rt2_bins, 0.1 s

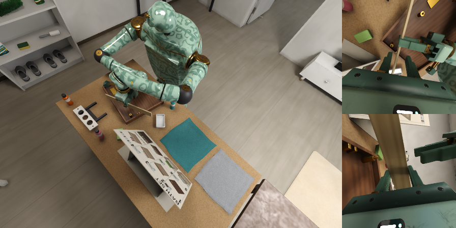R 553 30 908, 96 29 -4, 4 1 100, 47. L 549 63 968, -5 -2 -100, -96 -29 6, 36. Base. Camera 823 487 1745, -42 -22 -88, -62 78 10

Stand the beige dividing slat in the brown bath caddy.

0 128 128 128 128 128 128 160 128 128 120 128 129 127 172 128 128 128
